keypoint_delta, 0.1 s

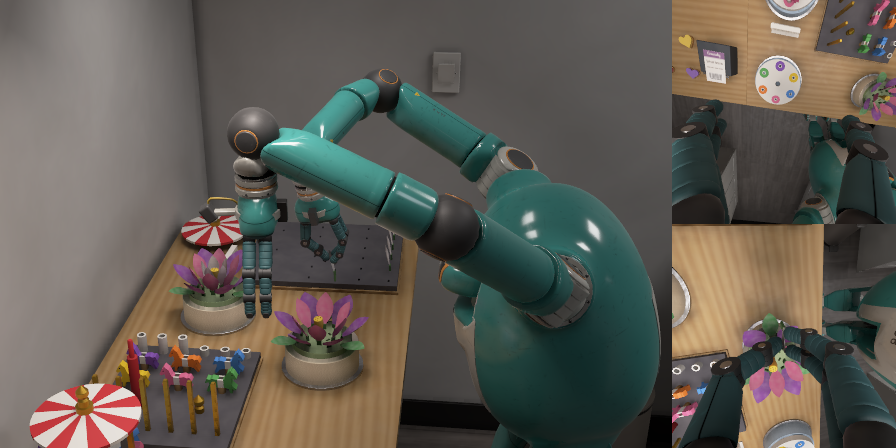R -29 929 1722, 21 97 10, 97 -19 -16, 0, tips 0 -9 145, 12 8 147, -12 8 147. L -121 708 1228, 0 100 -1, 2 1 100, 126, tips 0 75 145, 12 -74 147, -12 -74 147. Base. Camera 1148, -1 45 89, 100 2 0

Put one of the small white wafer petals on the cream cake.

R469499441506499504497501505t500504498i500497499m500496498 L500500500501500500501500500 B500500500
